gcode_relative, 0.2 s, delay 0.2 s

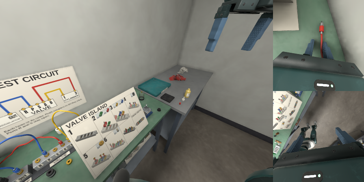R 366 -311 1400, 0 0 -100, 0 -100 0, 110. L 339 691 867, -6 49 -87, 99 13 0, 29. Base. Camera 117 -11 1437, 83 -11 -55, -13 -99 0

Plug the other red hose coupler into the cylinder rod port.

T2 G91 G1 X-2.7 Y10.4 Z-0.1 A3.2 B0.5 C1.9 S29.0
